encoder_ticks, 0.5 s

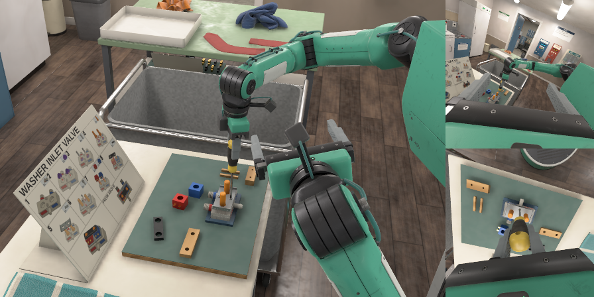R joints 35 61 -42 117 68 -97 43, 482 -356 232, 0 0 -100, -1 100 0, 31. L joints 44 22 -6 109 -66 86 -19, 518 124 595, -14 -99 -7, -97 12 21, 110. Torso joints 859. Base. Camera 786 742 1028, -20 -80 -57, -98 22 4
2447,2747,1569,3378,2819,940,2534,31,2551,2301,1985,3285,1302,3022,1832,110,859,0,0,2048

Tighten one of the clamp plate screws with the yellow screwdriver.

2382,2708,1658,3378,2784,894,3252,22,2551,2301,1985,3285,1302,3022,1832,110,859,0,0,2048
